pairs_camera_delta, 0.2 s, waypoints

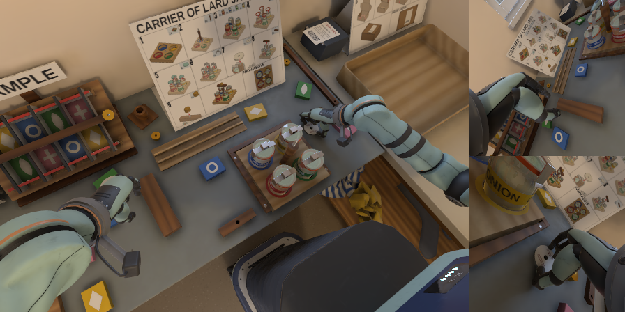R 247 -87 777, -5 41 91, -72 -65 25, 25, tips 13 13 91, 14 65 91, 5 37 58. L -184 87 439, -6 41 91, -8 91 -41, 16, tips 13 -19 104, 13 -60 105, 6 -36 62. Base. Camera 656, 6 -41 -91

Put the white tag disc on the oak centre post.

R: position x=+0 y=-2 z=-5 grip=-15 thumb thumb_x=+1 thumb_y=+4 thumb_z=-1 index index_x=+0 index_y=-4 index_z=-1 middle middle_x=+0 middle_y=+0 middle_z=+0 | L: position x=+0 y=+0 z=+0 grip=+1 thumb thumb_x=+0 thumb_y=+0 thumb_z=+0 index index_x=+0 index_y=+0 index_z=+0 middle middle_x=+0 middle_y=+0 middle_z=+0 | base forward=+0 left=+0 turn_left=+0.0
